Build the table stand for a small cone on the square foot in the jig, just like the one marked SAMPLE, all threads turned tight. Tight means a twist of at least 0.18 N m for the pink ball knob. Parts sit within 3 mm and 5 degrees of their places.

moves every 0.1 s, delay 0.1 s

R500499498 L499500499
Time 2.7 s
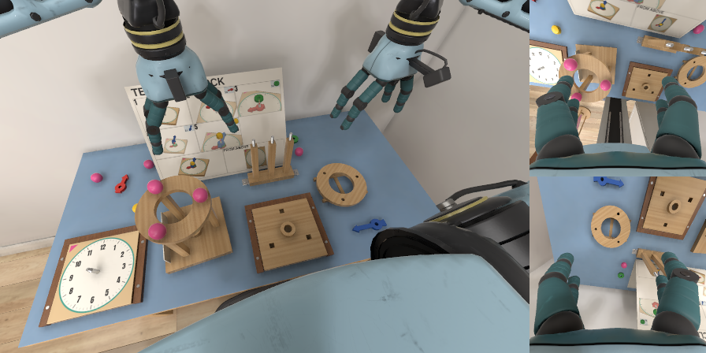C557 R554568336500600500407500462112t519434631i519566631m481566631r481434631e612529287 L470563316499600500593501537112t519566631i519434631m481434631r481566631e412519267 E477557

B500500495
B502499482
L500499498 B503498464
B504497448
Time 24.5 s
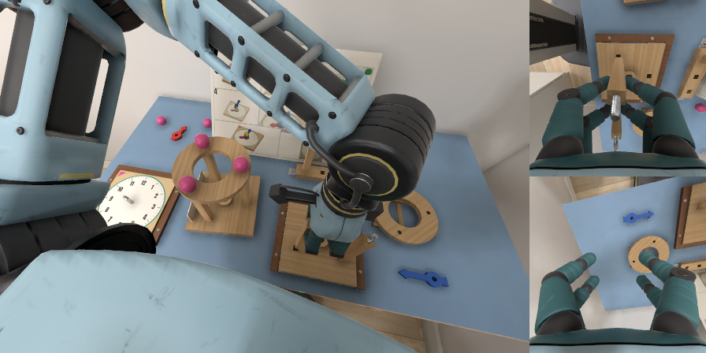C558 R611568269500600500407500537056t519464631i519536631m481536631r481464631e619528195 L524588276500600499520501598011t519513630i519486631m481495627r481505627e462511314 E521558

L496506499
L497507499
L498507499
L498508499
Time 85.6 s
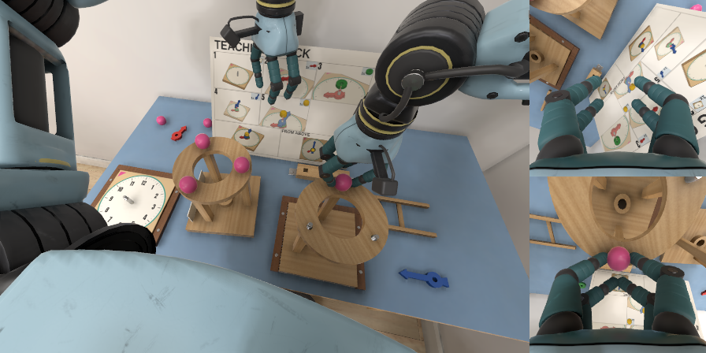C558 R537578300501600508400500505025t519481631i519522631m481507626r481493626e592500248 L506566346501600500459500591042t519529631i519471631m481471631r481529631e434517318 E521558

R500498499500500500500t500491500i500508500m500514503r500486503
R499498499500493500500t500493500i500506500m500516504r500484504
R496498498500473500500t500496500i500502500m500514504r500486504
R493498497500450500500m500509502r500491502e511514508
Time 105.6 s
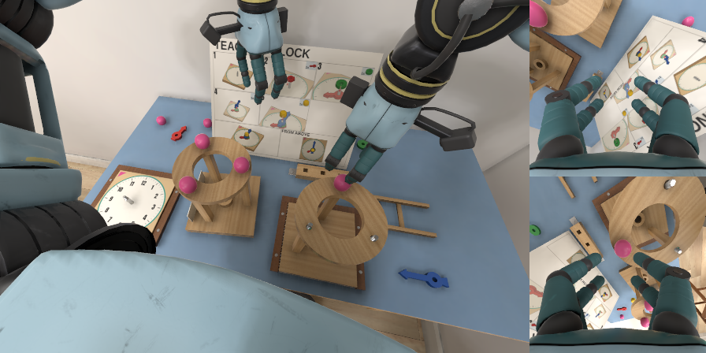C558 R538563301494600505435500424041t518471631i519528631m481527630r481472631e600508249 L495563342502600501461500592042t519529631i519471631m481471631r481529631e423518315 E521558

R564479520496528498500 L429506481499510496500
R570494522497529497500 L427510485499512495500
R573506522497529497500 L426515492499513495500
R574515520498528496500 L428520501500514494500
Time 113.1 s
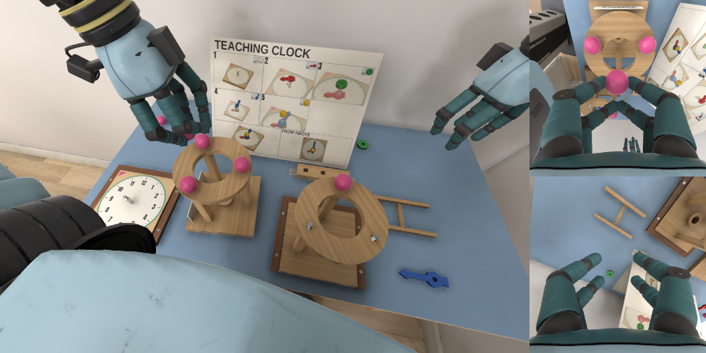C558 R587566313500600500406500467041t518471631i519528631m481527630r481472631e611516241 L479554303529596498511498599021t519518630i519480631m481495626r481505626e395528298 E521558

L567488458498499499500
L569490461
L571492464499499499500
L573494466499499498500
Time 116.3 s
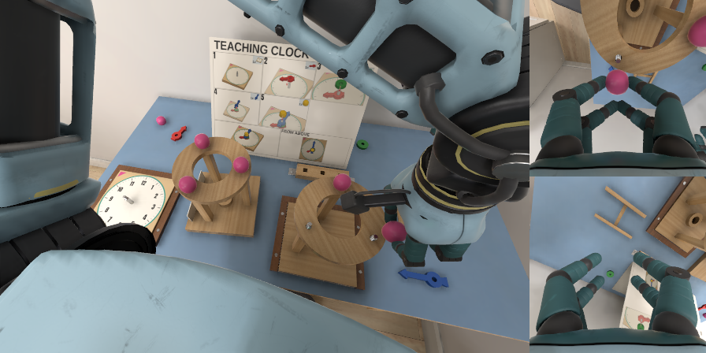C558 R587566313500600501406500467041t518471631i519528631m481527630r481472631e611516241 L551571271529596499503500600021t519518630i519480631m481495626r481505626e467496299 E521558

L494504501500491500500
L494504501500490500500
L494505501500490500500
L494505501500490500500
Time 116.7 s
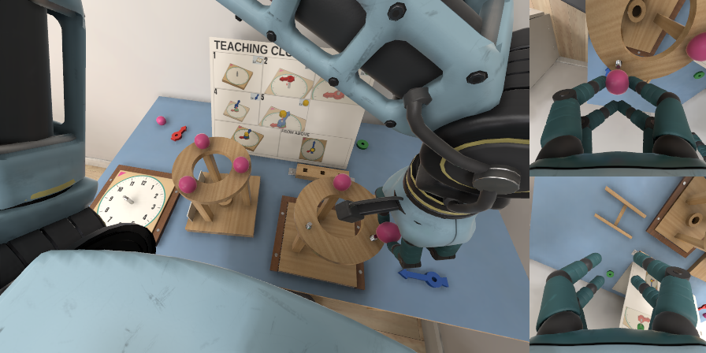C558 R587566313500600501406500467041t518471631i519528631m481527630r481472631e611516241 L550572272529596502495500600021t519518630i519480631m481495626r481505626e466495297 E521558

L494505501500492500500
L495504501500493500500
L496505501
L497505500
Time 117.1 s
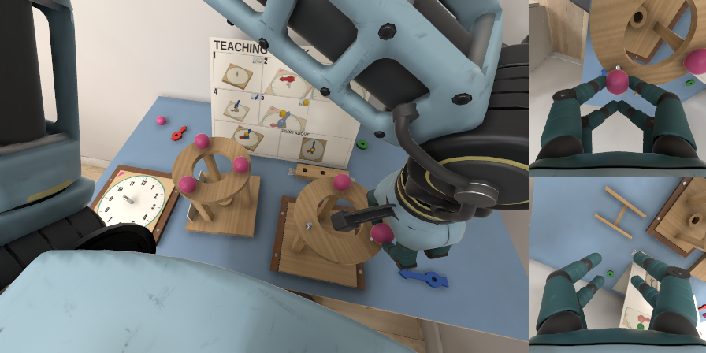C558 R587566313500600501406500467041t518471631i519528631m481527630r481472631e611516241 L548574272529596505485500599021t519518630i519480631m481495626r481505626e466493295 E521558

L498506500
L498506499
L499507499
L499507499
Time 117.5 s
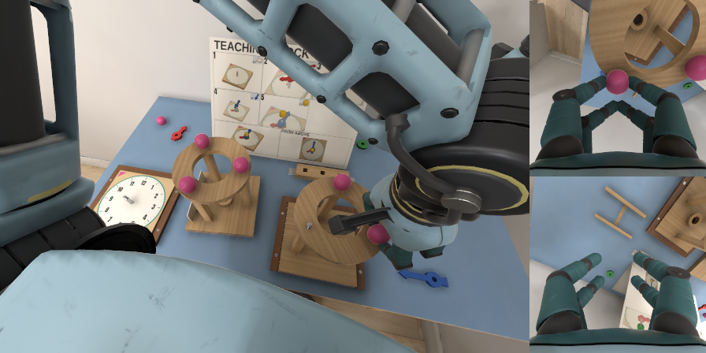C558 R587566313500600501406500467041t518471631i519528631m481527630r481472631e611516241 L548576273529596505483500599021t519518630i519480631m481495626r481505626e466493295 E521558

hold
hold
L499499500
L499499500
hold
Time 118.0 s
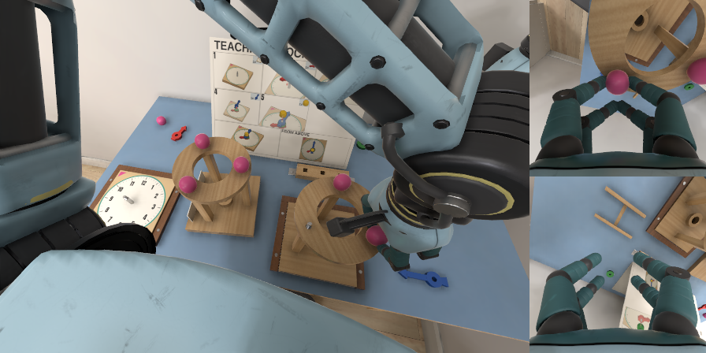C558 R587566313500600501406500467041t518471631i519528631m481527630r481472631e611516241 L548577273529596505483500599021t519518630i519481631m481495626r481505626e467493295 E521558

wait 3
L498500499500507500500
L499500498500514500500
L499500497500522500500
L499500497500527499500
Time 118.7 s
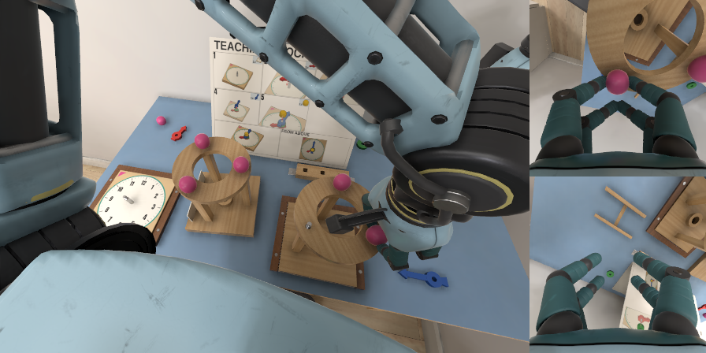C558 R587566313500600501406500467041t518471631i519528631m481527630r481472631e611516241 L548577273529596503488500599021t519518630i519481631m481495626r481505626e466494296 E521558

L499500496500530499500
L498500496500532499500
L498500496500532500500
L498500496500529500500t500481493i500532483m500517490r500482490
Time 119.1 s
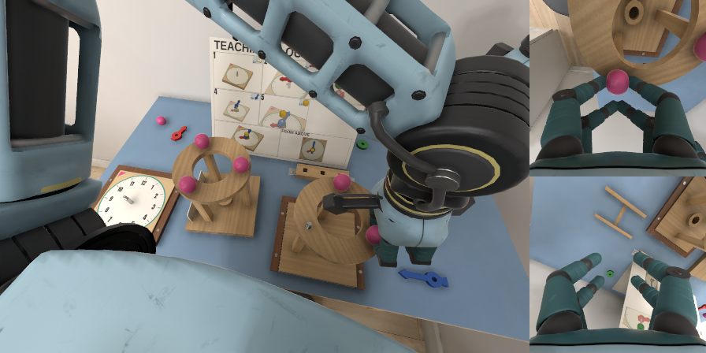C558 R587566313500600501406500467041t518471631i519528631m481527630r481472631e611516241 L548577271529596495518500598021t519518630i519481631m481495626r481505626e466499303 E521558

L498500497500521500500t500493498i500512496m500506497r500494497
L499499498t500501500i500499500m500499500r500501500
L499499499t500503500i500497500m500497500r500503500
L499499500500501499500t500505500i500495500m500495500r500505500
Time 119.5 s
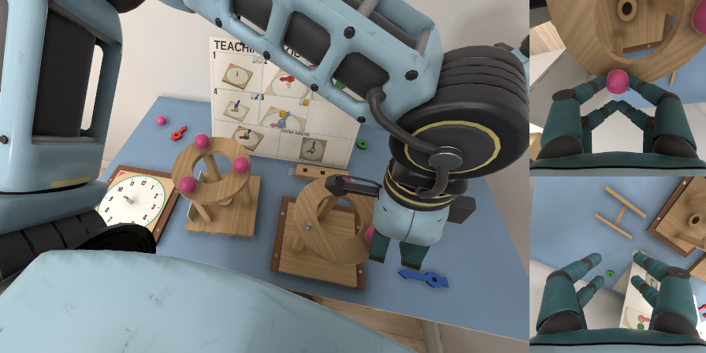C558 R587566313500600501406500467041t518471631i519528631m481527630r481472631e611516240 L548577270526596487543500590025t519520631i519479631m481493627r481507627e466505308 E521558

L499498500500498500500t500509500i500492500m500486503r500514503
L499498500501497500500t500507500m500484503r500516503
L499498500502497503500t500503500i500497500m500486503r500514503
L500499499503498506500m500491502r500509502
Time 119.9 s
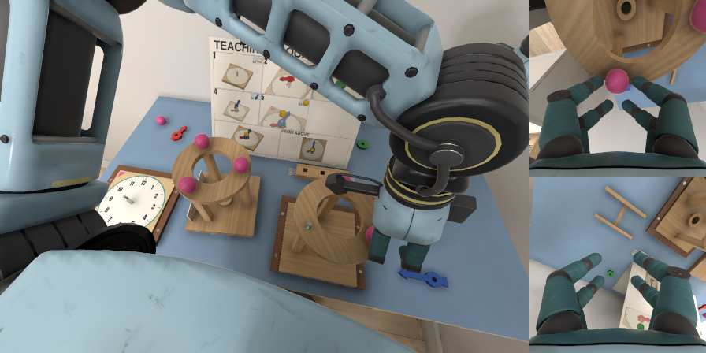C558 R587566313500600501406500467041t518471631i519528631m481527630r481472631e611516241 L548576270526596487542500591039t519527631i519473631m481483629r481517629e466505308 E521558

L500500498504499510500i500501500m500494501r500505501
L501501498505500512500r500503501
L501502498506500513500
L501502498505500512500
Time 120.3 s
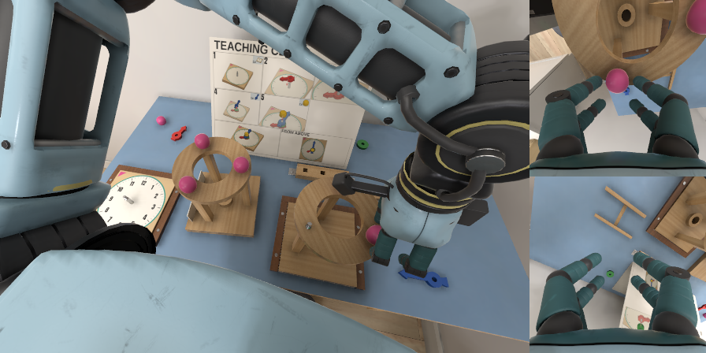C558 R587566313500600501406500467041t518471631i519528631m481527630r481472631e611516241 L548576270517598492541500591039t519527631i519472631m481474630r481526631e472504304 E521558

L500502499504500508500r500501500
hold
hold
hold
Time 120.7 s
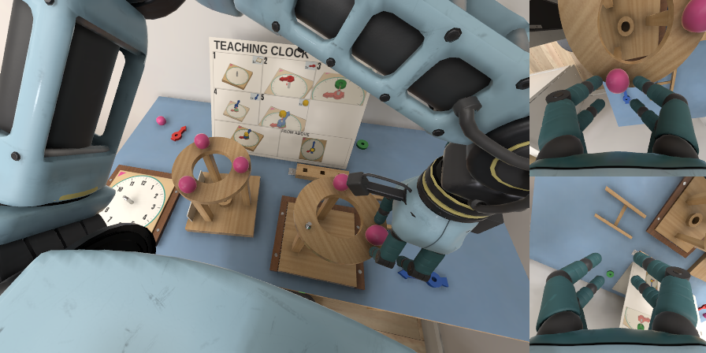C558 R587566313500600501406500467041t518471631i519528631m481527630r481472631e611516241 L548577270508600496541500591039t519527631i519472631m481473630r481527631e476504302 E521558

hold
hold
Lt500488500i500512500m500511501r500488500
L499500499
L499500499500501501500t500488500i500512500m500511500r500488500
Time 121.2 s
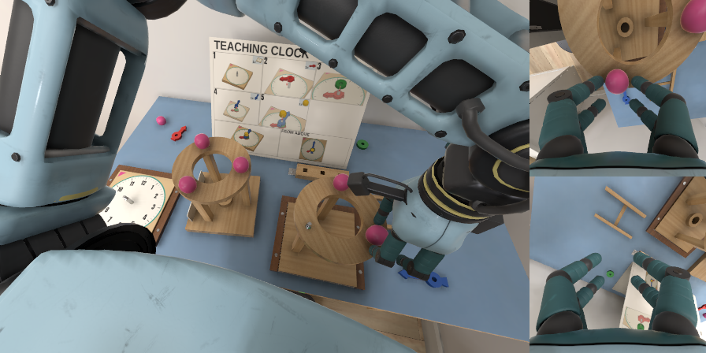C558 R587566313500600501406500467041t518471631i519528631m481527630r481472631e611516241 L548577270508600496541500591029t519522631i519477631m481477631r481522631e476504302 E521558

Lt500497499i500507498m500506498r500494498
L498501499500502500500t500487494i500523490m500518491r500482491
L498501498500507500500t500478489i500535480m500528483r500472483
L496500496500527500500t500476487i500537478m500528482r500472482
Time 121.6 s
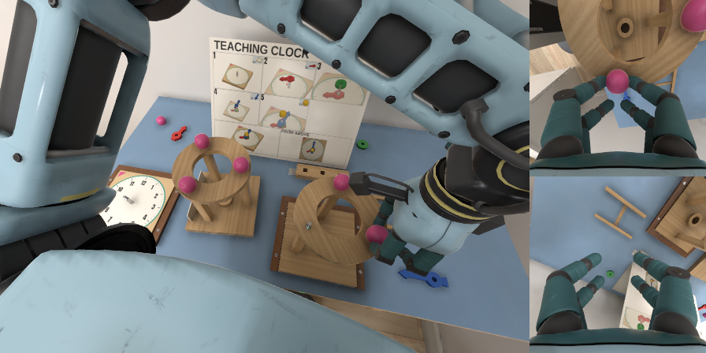C558 R587566313500600501406500467041t518471631i519528631m481527630r481472631e611516241 L548577270507600496542500591022t519519631i519480631m481491627r481508627e476504302 E521558

L494500494500551500500t500473487i500539477m500523485r500477485
L492500493500570499500m500522486r500478486
L490500493500579499500
L488500495500582499500
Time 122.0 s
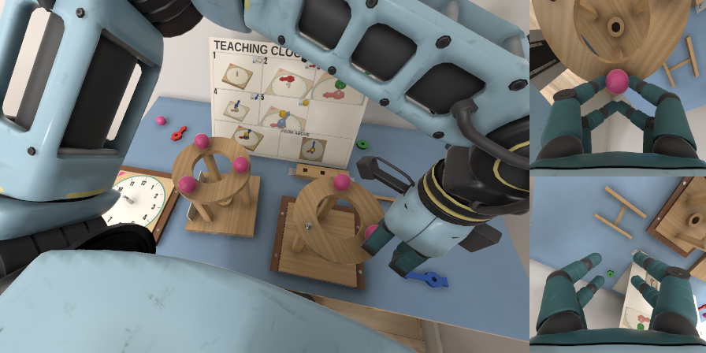C558 R587566313500600501406500467041t518471631i519528631m481527630r481472631e611516241 L546578268504600493587501550021t519518630i519481631m481494626r481504626e477510307 E521558

L487500497501583499500
L487500500500584499500e505524512
L488500502500584499500
L489500505500584500500
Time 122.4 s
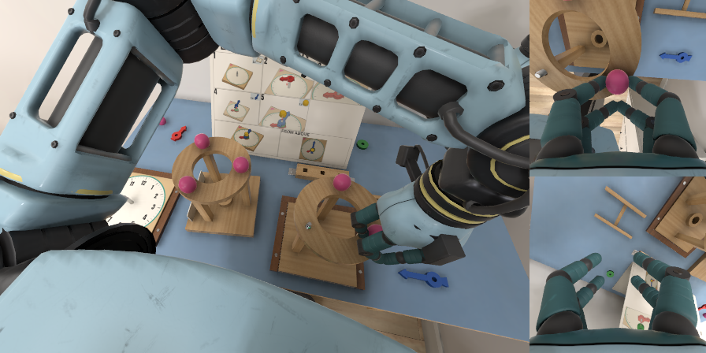C558 R587566313500600501406500467041t518471631i519528631m481527630r481472631e611516241 L543578268498600492597500475021t519518630i519481631m481494626r481504626e478516311 E521558

L490500507500585500500
L491500508500585500500
L493500510500585499500
L496500511500584499500
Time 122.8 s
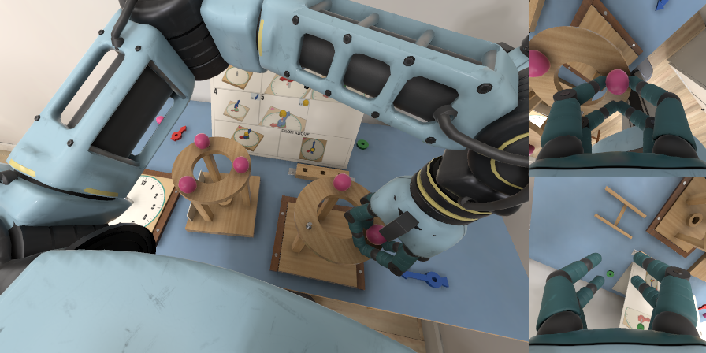C558 R587566313500600501406500467041t518471631i519528631m481527630r481472631e611516241 L540577270492600497541500409021t519518630i519481631m481494626r481504626e480523313 E521558

L498500511500584499500e503514504
L501500511500584500500
L504500510501584500500
L506500508501584500500
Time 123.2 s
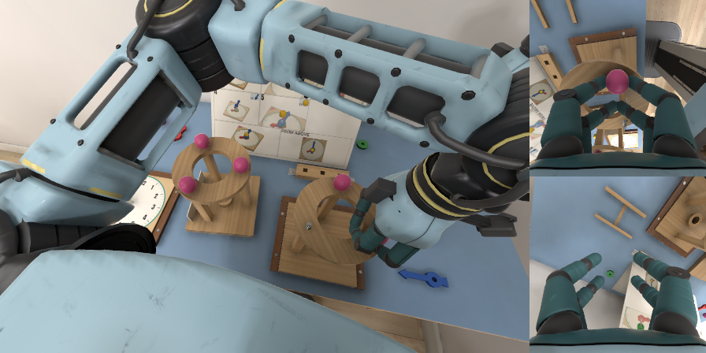C558 R587566313500600501406500467041t518471631i519528631m481527630r481472631e611516240 L540578274493600503455500410021t519518630i519481631m481494626r481504626e481528315 E521558

L508500507500585500500
L509500504500585500500
L510500503500581500500t499480492i500531484m500517490r500483490
L507500501500559500500t500493498i500511496m500506497r500494497
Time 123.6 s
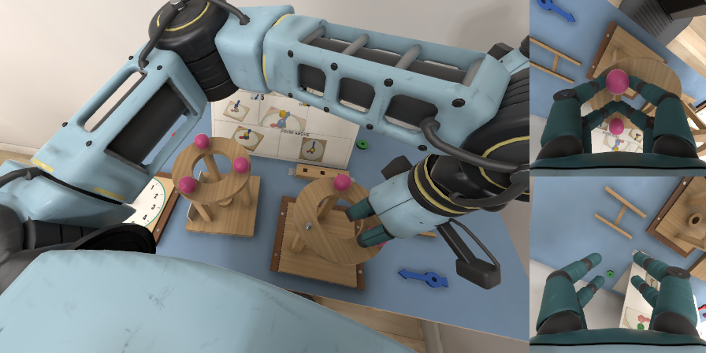C558 R587566313500600501406500467041t518471631i519528631m481527630r481472631e611516240 L543578276498600508402500479021t519518630i519481631m481494626r481504626e482532315 E521558

L503499500500535500500t500501500i500499500m500499500r500501500
Lt500503500i500497500m500497500r500503500
L499499499500504499500t500505500i500496500m500495500r500505500
L499498499500499499500t500509500i500493500m500487503r500515503
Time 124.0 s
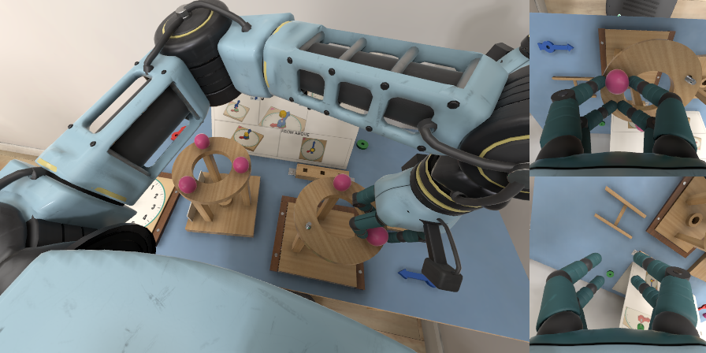C558 R587566313500600501406500467041t518471631i519528631m481527630r481472631e611516241 L545578276501600508402500519027t519521630i519478631m481492626r481507626e482534316 E521558

L498498499500493500500t500506501m500485504r500516504
L495498499500473500500i500497500m500486504r500515504
L492498499500451500500m500491502
L489499497500432500500m500494501r500506501
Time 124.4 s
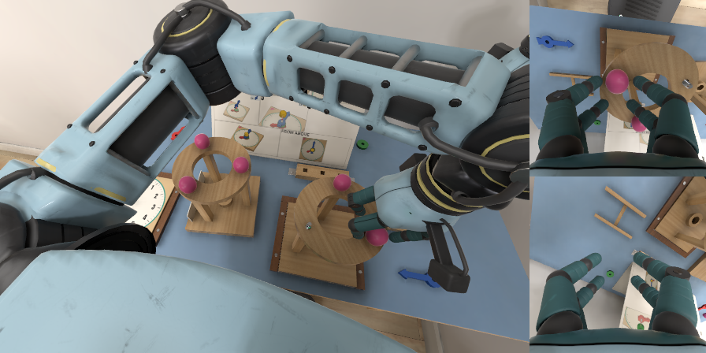C558 R587566313500600501406500467041t518471631i519528631m481527630r481472631e611516241 L544577276500600508400500506039t519528631i519472631m481478630r481522630e482534316 E521558

L489499496500423500500e497487498
L489499493500419501500e497485497
L491499491500418501500
L493499489500418501500
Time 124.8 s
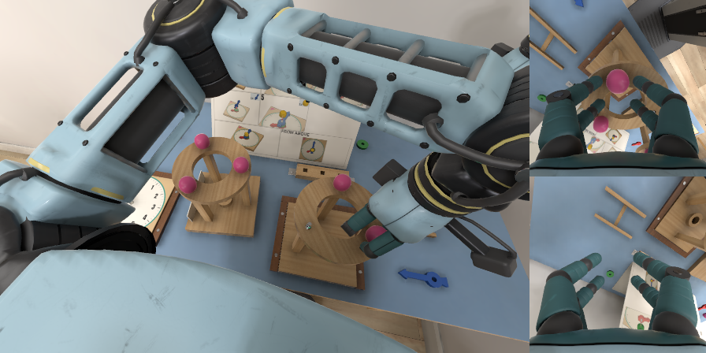C558 R587566313500600501406500467041t518471631i519528631m481527630r481472631e611516241 L541577275495600506426500433039t519527631i519472631m481473631r481526631e482530315 E521558

L495499489500418500500
L497499488500418500500
L499499488500418500500
L502500489499418500500
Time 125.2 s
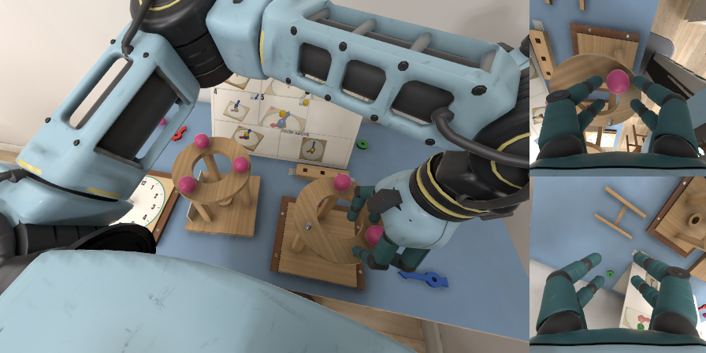C558 R587566313500600501406500467041t518471631i519528631m481527630r481472631e611516241 L540577271492600499514500401039t519527631i519472631m481473631r481527631e481525314 E521558

L505499490499418500500e495482495
L507499491499418500500
L508499493500418500500
L509499495500418500500
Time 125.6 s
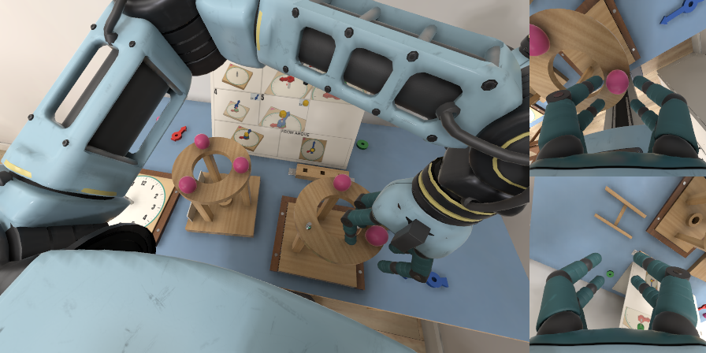C558 R587566313500600501406500467041t518471631i519528631m481527630r481472631e611516241 L542577268495600493578500438039t519527631i519472631m481473631r481527631e480521313 E521558

L510499497500418500500
L510499500499417500500
L510499502499418500500e494474484
L509500505499418500500
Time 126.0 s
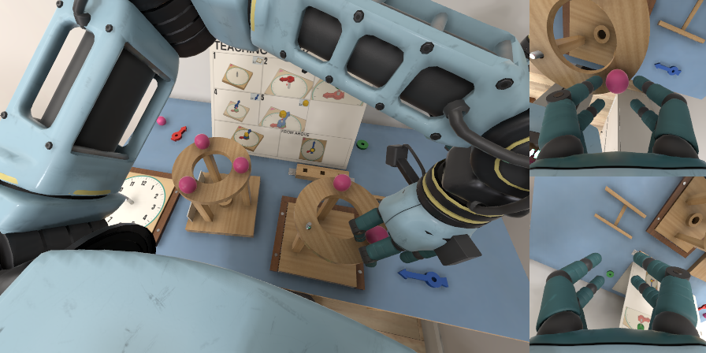C558 R587566313500600501406500467041t518471631i519528631m481527630r481472631e611516241 L545577268502600492595500531039t519527631i519472631m481473631r481527631e478512309 E521558

L508500507500418500500
L506499509500418500500
L504499510500418500500
L501499511500418500500
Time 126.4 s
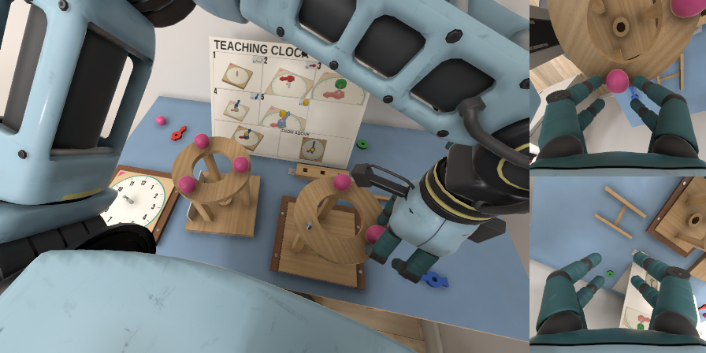C558 R587566313500600501406500467041t518471631i519528631m481527630r481472631e611516241 L548577270507600496548500588039t519527631i519472631m481473631r481527631e476505304 E521558

L499499511500418500500
L496500511500418500500
L494500510500422500500
L495500507500442500500
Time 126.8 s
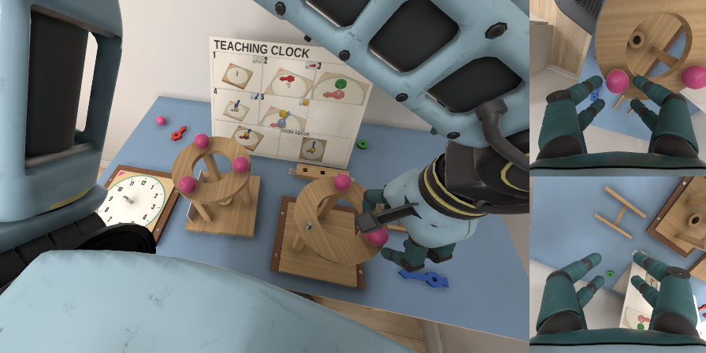C558 R587566313500600501406500467041t518471631i519528631m481527630r481472631e611516241 L548577273507600503464500593039t519527631i519472631m481473631r481527631e475497295 E521558

L496500504500465500500
hold
hold
hold
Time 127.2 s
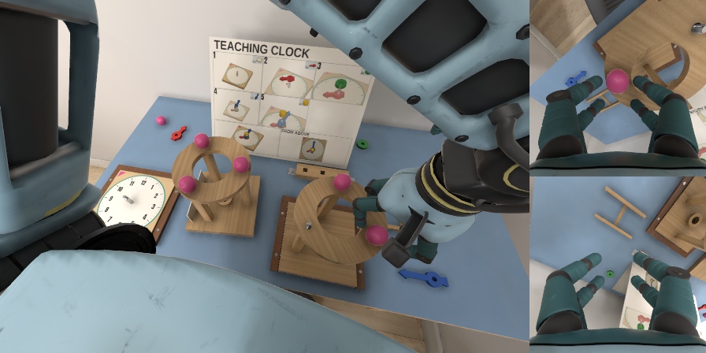C558 R587566313500600501406500467041t518471631i519528631m481527630r481472631e611516241 L547577275505600506430500571039t519527631i519472631m481473631r481527631e475493289 E521558

hold
L499500499t500493500i500507500m500505501r500495501
L499501499500501499500t500487500i500513500m500511501r500489501
Lt500487499i500513499m500512500r500488500
L499501499500502499500t500498499i500503499m500504499r500497499
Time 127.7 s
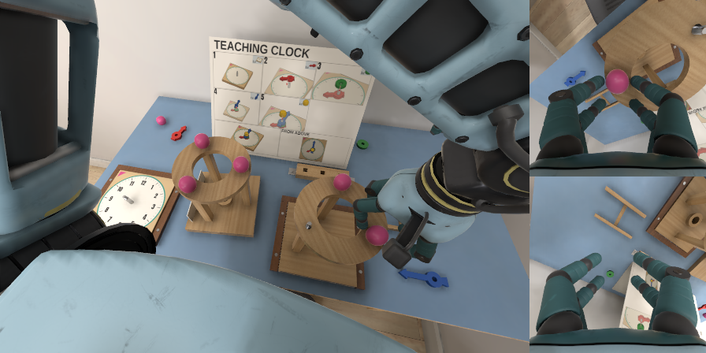C558 R587566313500600501406500467041t518471631i519528631m481527630r481472631e611516241 L547577275506600506430500571025t519520632i519479632m481479632r481521632e475493289 E521558

L499500499500502500500t500491495i500516493m500513494r500487494
L499500498500507500500t499481491i500530485m500524487r500475487
L501500496501526500500t499475487i500538478m500532480r500467480
L502499493501548500500m500523485r500477485
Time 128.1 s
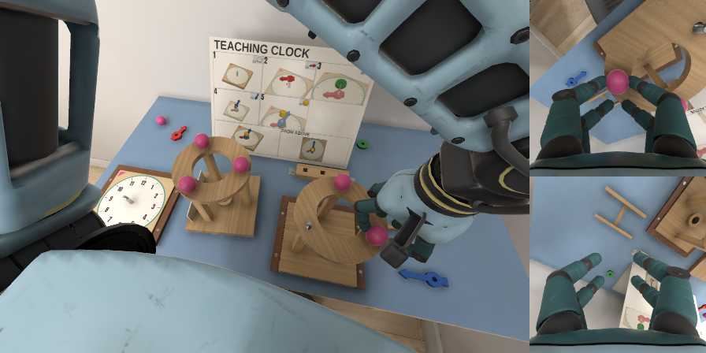C558 R587566313500600501406500467041t518471631i519528631m481527630r481472631e611516241 L547578275506600505433500574022t519519630i519480631m481494626r481506626e475494290 E521558

L503499491501566500500t500474488i500538478m500521487r500479487
L502499490500575500500i500539478
L500499489500578499500
L498499488500579499500
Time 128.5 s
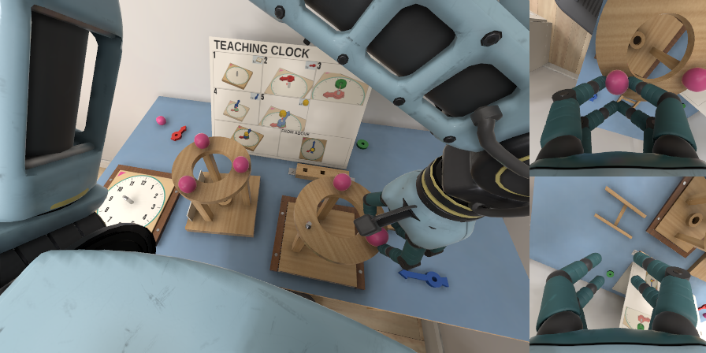C558 R587566313500600501406500467041t518471631i519528631m481527630r481472631e611516241 L548578272508600501493500600021t518518630i519480631m481495626r481505626e476500299 E521558

L495499489500579499500
L493499490501580500500
L491500491501580500500e505526520
L490500493501580499500e505525517
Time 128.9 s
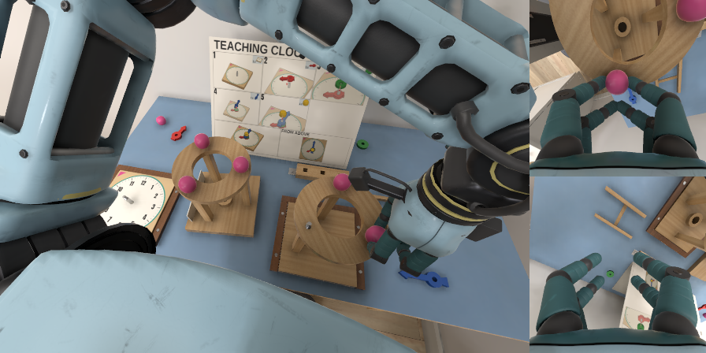C558 R587566313500600501406500467041t518471631i519528631m481527630r481472631e611516241 L547578269506600495561500579021t518518630i519480631m481495626r481505626e477507305 E521558

L489500495500580499500e505524515
L488500497500580500500
L488500500500580500500
L488500502500579500500
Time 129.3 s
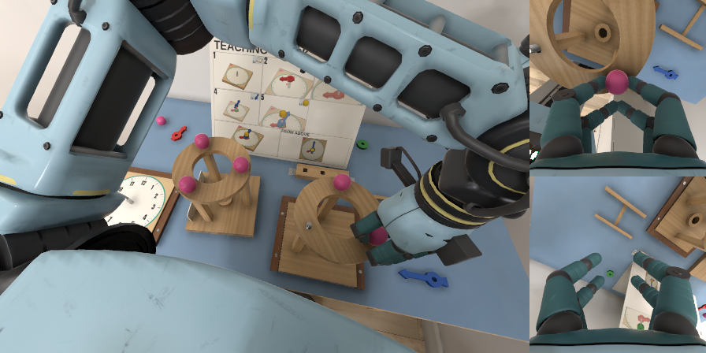C558 R587566313500600501406500467041t518471631i519528631m481527630r481472631e611516241 L544578267501600492600500506021t518518630i519480631m481495626r481505626e478514310 E521558

L488500504500579499500
L489500506500580499500
L491500508501580499500
L493500509501580500500
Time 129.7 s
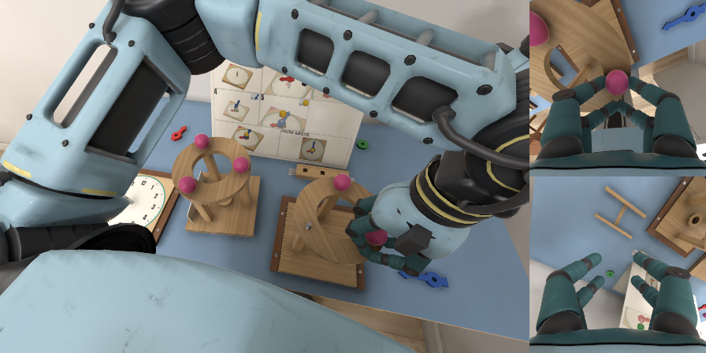C558 R587566313500600501406500467041t518471631i519528631m481527630r481472631e611516241 L541578268494600494571500430021t518518630i519480631m481495626r481505626e479522313 E521558

L496500510501580500500
L498500511500580500500
L500499511500580500500e502512503
L502500510500580500500t500475489i499539477r500479486
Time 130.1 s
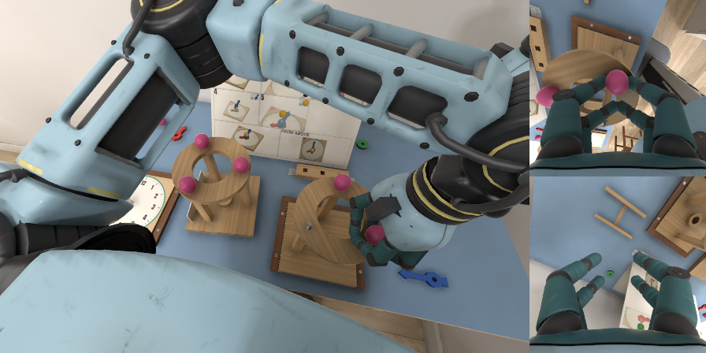C558 R587566313500600501406500467041t518471631i519528631m481527630r481472631e611516241 L540578272492600501484500401021t518518630i519480631m481495626r481505626e481528315 E521558

L505500509501580500500
L507500507501580500500
L508500506501580500500
L509500504500576500500t500481492i499531484m500516490r500484490
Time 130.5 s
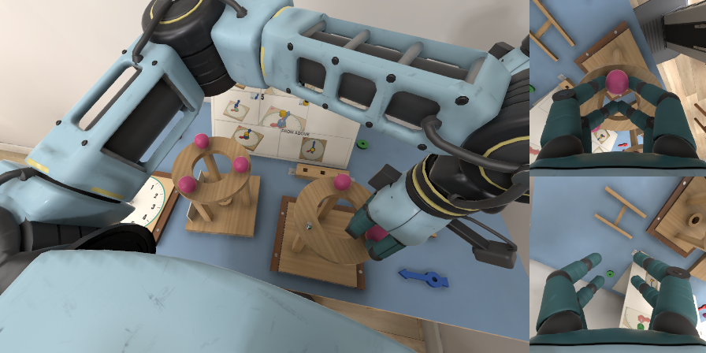C558 R587566313500600501406500467041t518471631i519528631m481527630r481472631e611516241 L541578275495600507422500438021t519518630i519480631m481495626r481505626e482530315 E521558

L506499502500556500500t500493498i500511496m500506497r500494497
L503499501500533500500t500501500i500499500m500499500r500501500
Lt500503500i500497500m500497500r500503500
Lt500505500i500496500m500495500r500505500
